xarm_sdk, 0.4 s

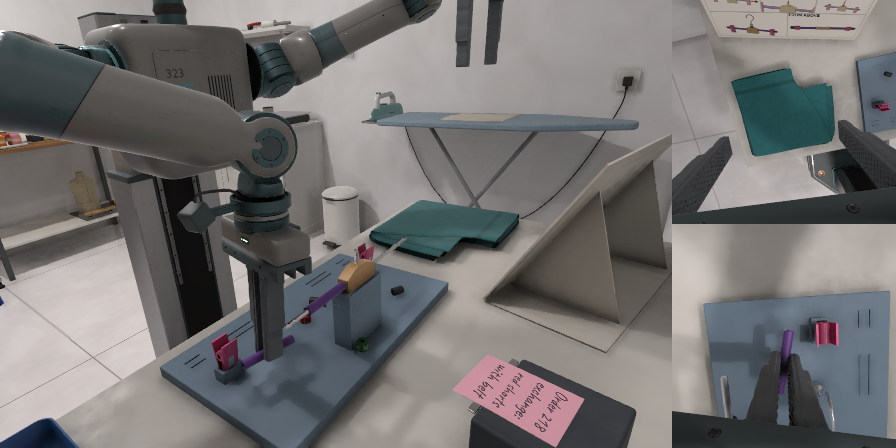R 555 -232 64, -1 -8 -100, -99 15 -1, 10. L 560 368 396, 0 0 -100, 0 -100 0, 128. Camera 918 -494 396, -62 70 -36, 76 65 -5
right.set_servo_cartesian([555.2, -231.9, 64.4, -179.7, -4.7, -98.4])
right.set_gripper_position(67)
left.set_servo_cartesian([559.9, 368.3, 395.9, -179.9, 0.2, 0.0])
left.set_gripper_position(850)

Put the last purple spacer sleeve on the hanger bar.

right.set_servo_cartesian([550.1, -191.8, 144.1, -180.0, -5.0, -133.8])
right.set_gripper_position(1)
left.set_servo_cartesian([560.2, 368.6, 395.8, -179.9, 0.1, 0.0])
